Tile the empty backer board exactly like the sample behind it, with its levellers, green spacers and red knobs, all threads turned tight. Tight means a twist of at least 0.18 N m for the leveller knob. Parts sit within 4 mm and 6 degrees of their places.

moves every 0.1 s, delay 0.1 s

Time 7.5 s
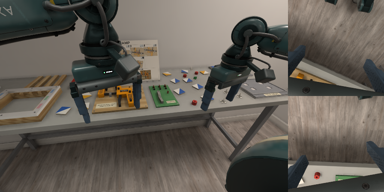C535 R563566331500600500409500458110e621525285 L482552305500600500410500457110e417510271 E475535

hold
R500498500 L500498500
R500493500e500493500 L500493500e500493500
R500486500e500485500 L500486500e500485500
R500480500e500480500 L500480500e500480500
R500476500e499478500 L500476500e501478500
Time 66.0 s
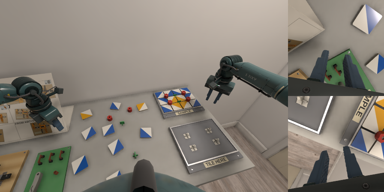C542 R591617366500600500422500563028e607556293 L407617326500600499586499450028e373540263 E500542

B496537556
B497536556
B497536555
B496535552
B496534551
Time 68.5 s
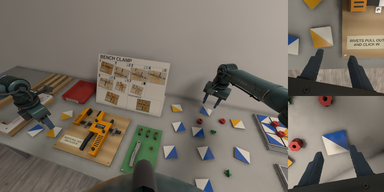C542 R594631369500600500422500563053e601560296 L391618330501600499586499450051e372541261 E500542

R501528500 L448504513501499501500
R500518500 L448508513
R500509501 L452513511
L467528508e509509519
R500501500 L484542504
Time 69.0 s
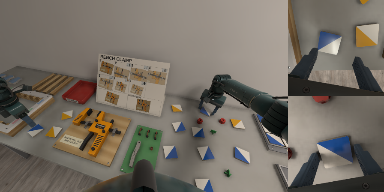C542 R595642369500600500422500563066e595566298 L363624336500600500587500451066e374544265 E500542

L494541502
L498534500500500500500
L500521500
L501510499
L501503500
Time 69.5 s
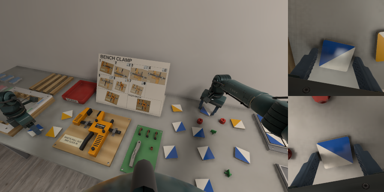C542 R595642369500600500422500563066e595566297 L361641337500600500587500451066e379551273 E500542

L500501500
hold
hold
L500499500
L500498500500501500500
hold
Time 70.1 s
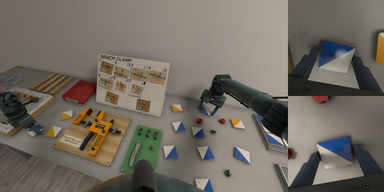C542 R595642369500600500422500563066e595566297 L361641337500600500587500450066e379552273 E500542

hold
hold
R500500500500500501460 L500500500500500500460
R500500500500500501460 L500500500499500500460
R500500500500500500460 L500500500499500500460
R500500500500500500490 L500500500500500500460
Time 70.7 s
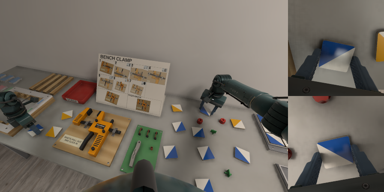C542 R595642369500600500422500563055e595566297 L361641337500600499586500450056e379552273 E500542

R500500500500500500490 L500500500500500500490
R500496500500500500490 L500497500500500500490
R500479500 L500480500500500500490
R500460499 L501460500
R497448495500498500500 L506449500500499500500
R492447490500496500500 L515451501500497500500
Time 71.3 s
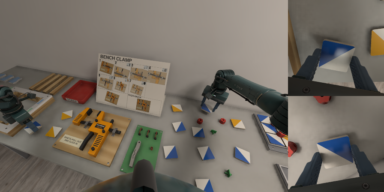C542 R595633369500600500422500562055e600562296 L361632337500600500586500450055e376547270 E500542

R481463477500491500500 L532467503500495500500
R470483463499485500500 L548486503500493500500
R464496455499482500500 L555496503500491500500e502494506
R461500453499481501500 L559499504500491500500e504494511
R461501452499481501500 L559500504500491500500e508497515
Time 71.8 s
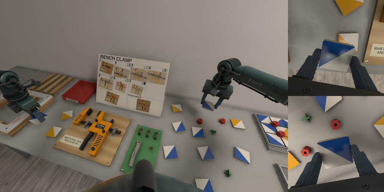C542 R582617355500600501411500545055e614556286 L381617338500600500591500459055e374541267 E500542

R460502452499481500500 L560501503500491500500e509500518
R460501453499481500500 L560500503500490499500e511500521
R460501453499480500500 L559501503500490499500e514500523
R456501458499480501500 L559500504500491500500e520498525
R451501463499480501500 L559500504500491500500e522498528
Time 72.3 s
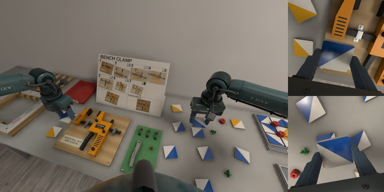C542 R561617329500600500400500510055e618557281 L414618340500600500597500476055e381540277 E500542

R447501470500481500500 L559500504500491500500e524501528
R447501477500482500500 L558501503500491499500e527502527
R454500483500484500500 L559500503500490499500e531500528
R467499488500489500500 L559499503501490500500
R483500493500494501500 L559499503501491500500
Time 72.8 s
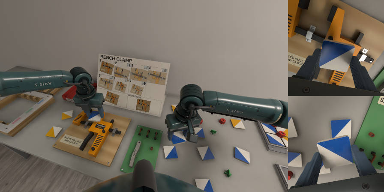C542 R534617314500600500403500475055e605562292 L447618342500600499600500494055e396540293 E500542

R494500498 L559500503500491500500
L558500503500491500500
L558500503500491499500
L559500503500491499500
L559500503501491500500
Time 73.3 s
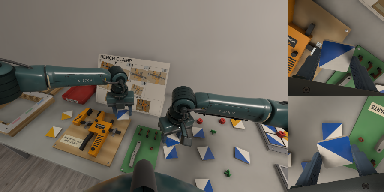C542 R529617312500600500405500470055e602562294 L479618344500600499599500511055e419543306 E500542

L560500503501491500500e554501509
L556500503500491500500
L547500502500493500500
L533500502501495499500
L518499501501497499500
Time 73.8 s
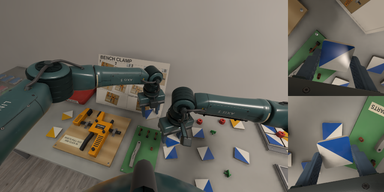C542 R529618312500600500405500470055e602563294 L510618346499600499596501528055e447546310 E500542

hold
L500500500
hold
hold
hold
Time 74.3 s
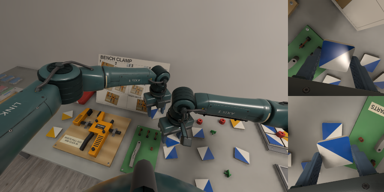C542 R529618312500600500405500470055e602563294 L515618346500600500595500530055e452546310 E500542

B500499499
B500496495
B499492490
B498488485
B498483480
B498479475
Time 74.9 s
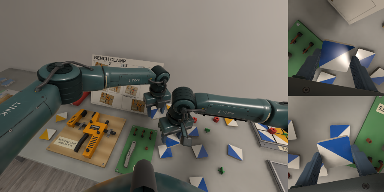C542 R529618312500600500405500470055e601563295 L515618346500600500595500530055e450546310 E500542

R501500500 B497476470
B496473466
B495470463
B495468461
B495466458
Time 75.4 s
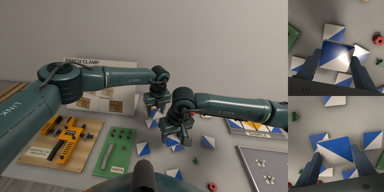C542 R529618312500600500405500470055e599563296 L515618346500600500595500530055e449546309 E500542

B495465456
B495464454
B495463454
B495464455
B494465457
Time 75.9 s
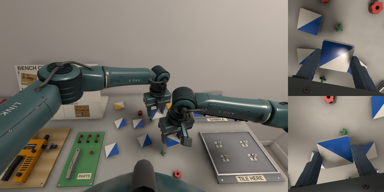C542 R529618312499600500405499470055e599563296 L514618346500600500595500530055e448546309 E500542

B494466457
B495467459
B496469462
B497472465
B497475469
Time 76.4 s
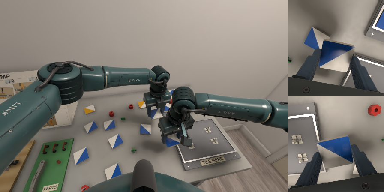C542 R529618312499600500405499470055e602563294 L514618346500600500595500530055e452546310 E500542

B497479474
B497483479
B498487484
B499491488
B500495494
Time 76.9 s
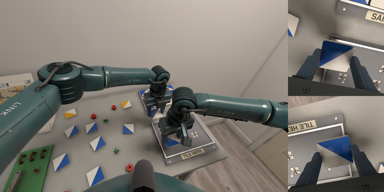C542 R529618312499600500405500470055e601563295 L515618346500600500595500530055e451546310 E500542

hold
hold
hold
hold
hold
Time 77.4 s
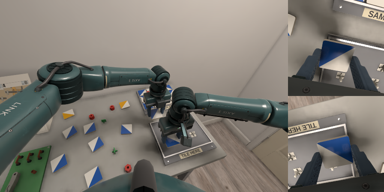C542 R529618312500600500405500470055e602563294 L515618346500600500595500530055e452546310 E500542

R500515501
R500529501500501500500
R500529501
R500521501500501500500
R500513500
